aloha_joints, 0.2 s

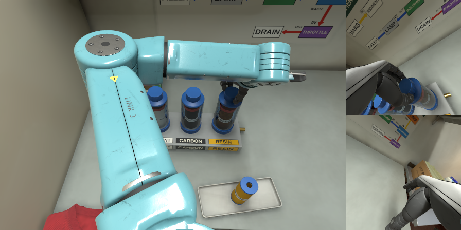R joints 96 37 -89 124 54 -89 87, 460 -105 258, 0 0 -100, 100 0 0, 96, tips 15 -12 123, 21 106 124, 4 106 125. L joints 95 59 -96 117 51 -93 105, 490 330 218, 1 -1 -100, -69 -72 0, 37, tips 15 -21 124, 21 -73 125, 4 -72 125. Torso joints 348. Base. Camera 71 256 671, 48 32 -82, 53 -85 -2
[1.651, 1.036, -1.670, 2.038, 0.888, -1.625, 1.832, 0.39, 0.015, -0.021, 0.124, 0.021, -0.073, 0.125, 0.004, -0.072, 0.125, 1.668, 0.638, -1.554, 2.159, 0.937, -1.553, 1.522, 1.00, 0.015, -0.012, 0.123, 0.021, 0.106, 0.124, 0.004, 0.106, 0.125, 0.348, 0.000, 0.000, 0.000]

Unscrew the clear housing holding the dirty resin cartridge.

[1.629, 0.903, -1.649, 1.911, 0.976, -1.841, 2.138, 0.24, 0.015, -0.023, 0.124, 0.021, -0.072, 0.125, 0.004, -0.070, 0.125, 1.662, 0.637, -1.558, 2.157, 0.931, -1.549, 1.524, 1.00, 0.015, -0.012, 0.123, 0.021, 0.106, 0.124, 0.004, 0.106, 0.125, 0.351, 0.000, 0.000, 0.000]
